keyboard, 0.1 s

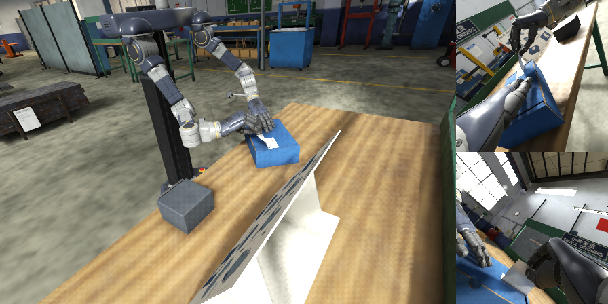R 72 382 752, 81 57 14, 56 -82 10, 0, tips 15 41 123, 21 52 125, 4 52 125, -13 50 121, -28 49 109. L 89 484 936, 5 98 -21, -21 22 95, 31, tips 55 -104 74, 27 -144 96, 4 -156 99, -18 -146 96, -39 -120 88. Base. Camera 521, -4 53 85, 100 8 0

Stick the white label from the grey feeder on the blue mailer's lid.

R> s1 thumb 0 1 0 L> x4 middle 0 1 1
